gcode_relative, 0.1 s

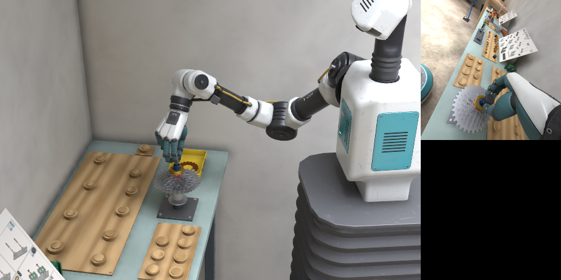R 476 -297 185, 0 0 -100, 49 87 0, 16, tips 15 30 124, 24 62 125, 6 61 125, -10 43 56, -22 42 51. Base. Camera 495 1291 1208, -6 -85 -52, -100 7 0

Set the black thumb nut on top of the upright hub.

G91 G1 X0.0 Y0.0 Z-1.9 A0.0 B0.0 C0.0 S1.5
